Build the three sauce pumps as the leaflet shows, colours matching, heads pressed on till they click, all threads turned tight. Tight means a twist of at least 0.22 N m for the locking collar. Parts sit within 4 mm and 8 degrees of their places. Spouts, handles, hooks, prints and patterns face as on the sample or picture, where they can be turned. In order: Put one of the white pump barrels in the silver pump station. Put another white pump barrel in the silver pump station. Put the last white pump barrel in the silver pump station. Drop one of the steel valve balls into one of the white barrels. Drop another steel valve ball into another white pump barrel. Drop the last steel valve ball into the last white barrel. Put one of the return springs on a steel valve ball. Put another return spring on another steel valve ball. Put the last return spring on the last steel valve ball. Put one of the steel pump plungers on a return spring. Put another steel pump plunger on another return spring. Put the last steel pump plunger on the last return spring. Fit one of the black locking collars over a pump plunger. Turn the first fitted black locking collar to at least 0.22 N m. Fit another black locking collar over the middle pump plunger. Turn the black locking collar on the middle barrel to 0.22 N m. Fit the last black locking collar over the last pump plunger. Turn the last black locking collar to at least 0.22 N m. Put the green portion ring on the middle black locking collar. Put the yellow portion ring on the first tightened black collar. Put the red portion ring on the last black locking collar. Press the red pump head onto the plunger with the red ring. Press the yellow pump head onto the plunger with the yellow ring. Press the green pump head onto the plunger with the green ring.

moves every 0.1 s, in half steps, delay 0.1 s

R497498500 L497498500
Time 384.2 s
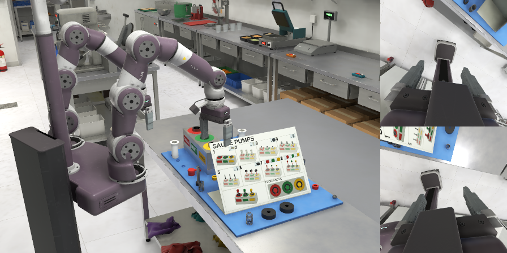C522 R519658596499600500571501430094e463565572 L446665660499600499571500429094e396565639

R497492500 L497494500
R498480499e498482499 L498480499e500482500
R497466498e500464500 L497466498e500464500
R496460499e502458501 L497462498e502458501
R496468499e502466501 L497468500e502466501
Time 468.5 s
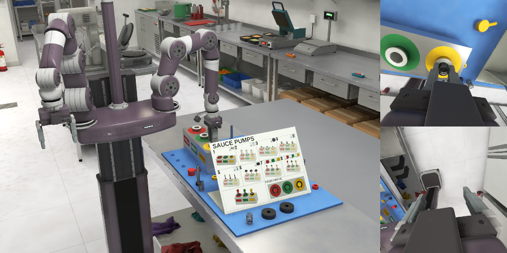C522 R385650586500600501408501462094e384557646 L524719732501600499538499407026e517592729

hold
L500498500500500500515
hold
hold
L498488498
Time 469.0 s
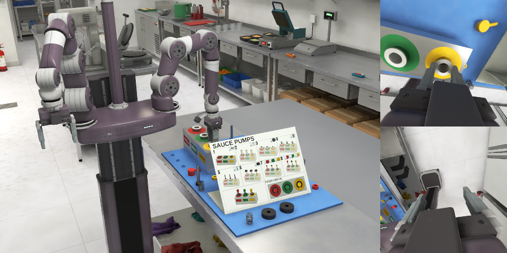C522 R385650586500600501408501462094e384557646 L524719732501600499538499408041e518592729

L498472496
L504454480
L513440455500500500503
L519436438
L521440432
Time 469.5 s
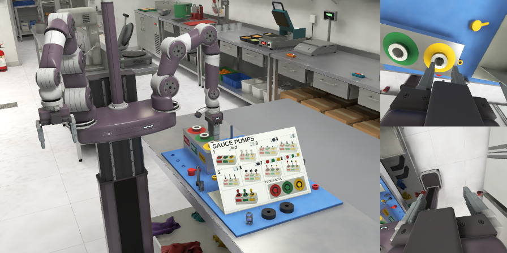C522 R385650586500600501408501462094e384557646 L525710727501600500538499408044e518583724

Re500502500 L519448436e518450448
Re500504500 L511464449e514464459
L506476464500500500500e499478468
L505478468e487486470
L506478466498500500500
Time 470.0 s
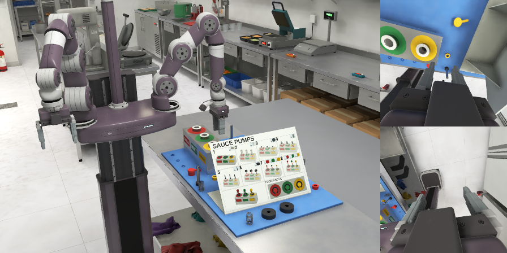C522 R385650586500600501408501462094e384558646 L530697712501600501538501408044e519571711

L506474460498500500504
L516462441
L526450422498500500503e451474451
Re500496498 L527450410e449480452
L528454406e462488456
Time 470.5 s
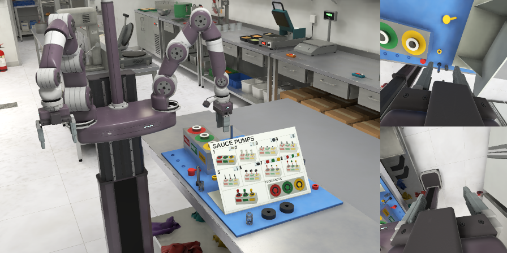C522 R385650586500600501408501462094e384558646 L534688698501600500538500408051e511565700

L530460405e482492458
L532468403498500502504e496500457
L532480401e507508456
L533492399e515518451
L530508401e524528446
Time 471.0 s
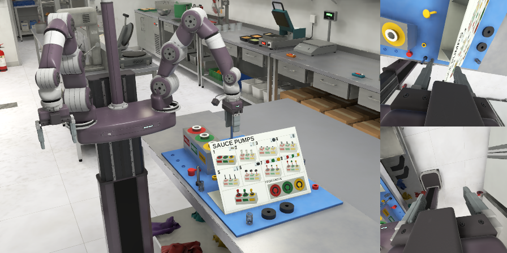C522 R385650586500600501408501462094e384557646 L542679672500600501538501408055e506564688

L526526402
L520544408
L517554413
L512564419
L510572425
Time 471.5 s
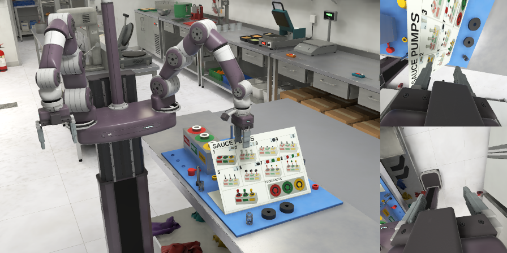C522 R385650585500600501408501462094e384557646 L549687646499600501538501408055e514575672

L507580432
L505582436
L502584438
L502584438
L502586440
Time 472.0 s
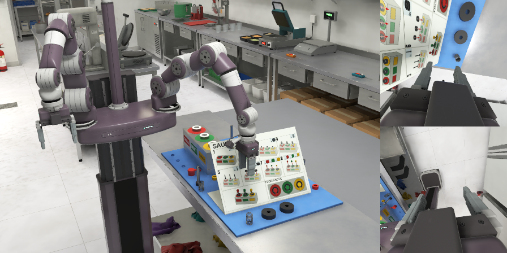C522 R385650586500600501408501462094e384557646 L550709627499600501538501408055e521595655

L502586442
L502582444
L503572450
L502554462
L500534476
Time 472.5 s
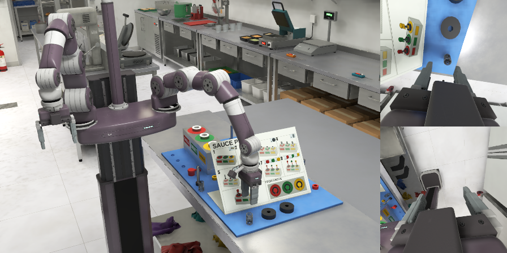C522 R385650585500600501408501462094e384557646 L551731611499600501538501408055e523619644

L499516490
L500504498
hold
hold
hold
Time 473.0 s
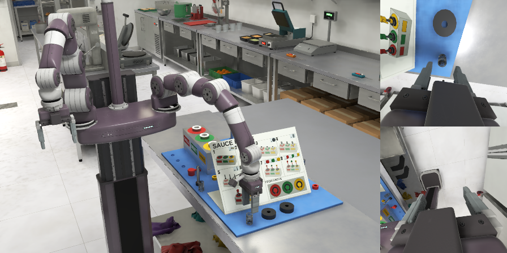C522 R385650586500600501408501462094e384557646 L551736608500600500538500408055e523625643

L498500502
L498508504
L495520508
L495532506
L498538504
L498534504
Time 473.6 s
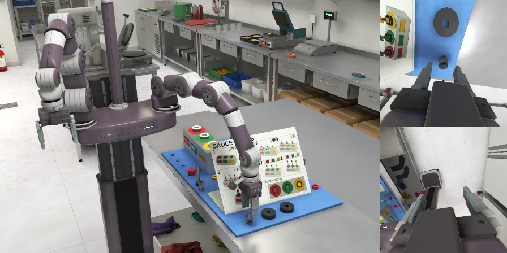C522 R385650586500600501408501462094e384557646 L551740609500600500538500408055e523629642

L498524502
L498512502
hold
hold
L500496502500500500462
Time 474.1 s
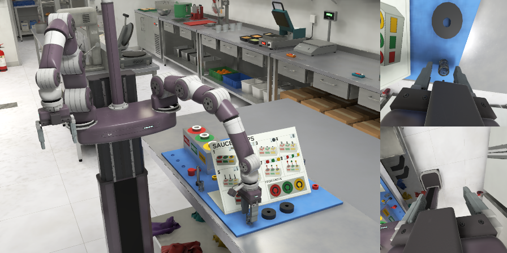C522 R385650585500600501408501462094e384557646 L550746609500600500538500408055e523634642

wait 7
L498498502
hold
hold
L498480504
L497460506
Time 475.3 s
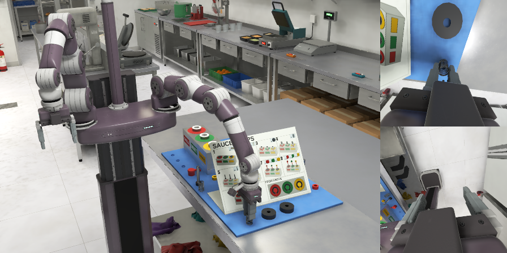C522 R385650586500600501408501462094e384557646 L550746609500600500538500408025e523634642

L496436518
L493418533
L491408545
L488408553
L488408557
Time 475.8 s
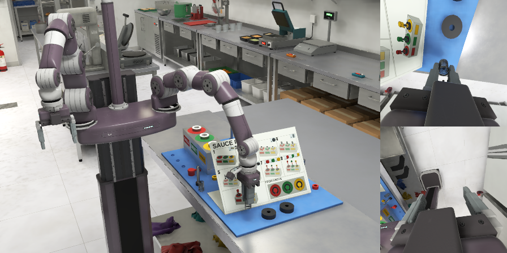C522 R385650585500600501408501462094e384557646 L549729615500600499538499408025e523614646

L488410559
L490410561
L490412561
L489412563
L487414565
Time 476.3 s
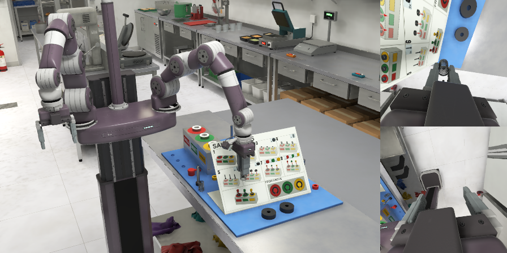C522 R385650585500600501408501462094e384557646 L547705630500600499538499408025e519589658

L487416569
L486420573
L484424577
L484430581
L483438589
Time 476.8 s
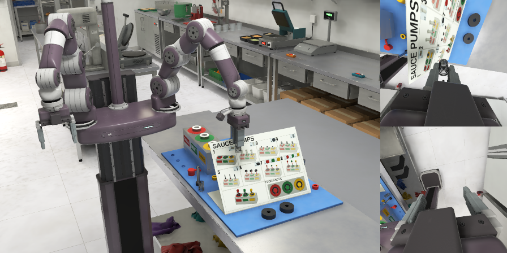C522 R385650586500600501408501462094e384557646 L544683649500600499538499408025e509570675

L482450595
L479466600
L477480602
L477496604
L475510606504500500500
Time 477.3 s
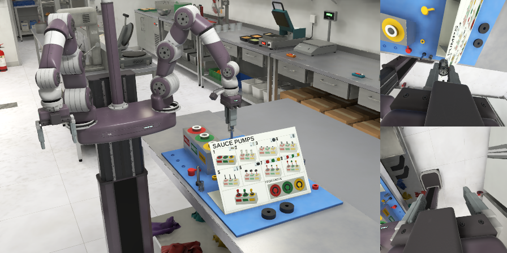C522 R385650586500600501408501462094e384557646 L539671674500600499538499408025e498560692

L473520604
L471528602
L472534600
L470538597
Re500498500 L470542595e518520544
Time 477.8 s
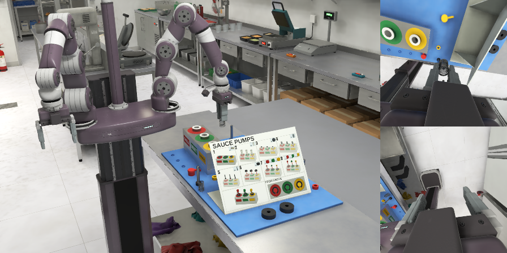C522 R385650586500600501408501462094e384557646 L532677701500600499538499408025e497560703

L470544595e523524551
L470546593
L470548593
L468548593
L468548593
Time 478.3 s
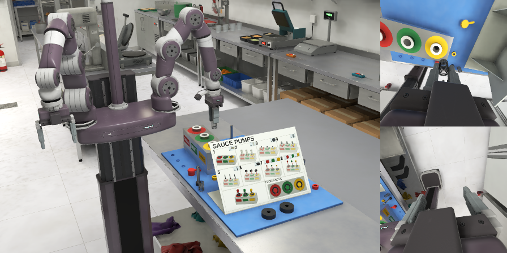C522 R385650586500600501408501462094e384557645 L524690726500600499538499408025e504567718

L468550591
L469550589
L469546587
L472542579
L478532560
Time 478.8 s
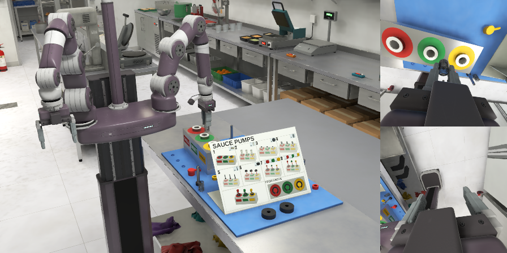C522 R385650586500600501408501462094e384557645 L517703750500600499538499408025e505578739

L484522541
L492510519
L497502506
hold
hold
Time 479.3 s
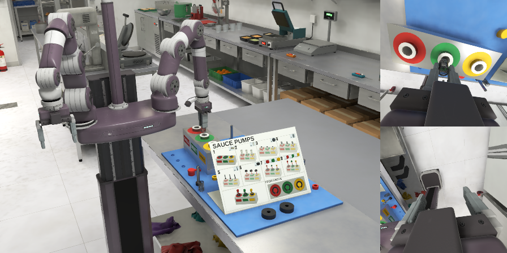C522 R385650586500600501408501462094e384557645 L514708760500600500538500408025e504583747

hold
hold
L500500498
L500500496
hold
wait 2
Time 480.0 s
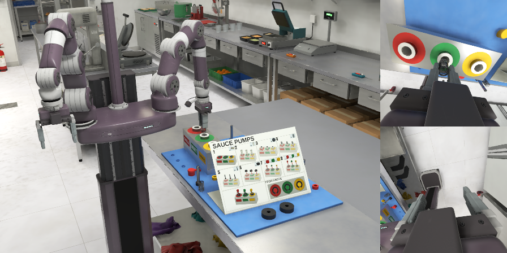C522 R385650586500600501408501462094e384557646 L514709759500600500538500408025e504583747

L498500498
L500504498
L502508496
L504510496
L502510496
L500510496
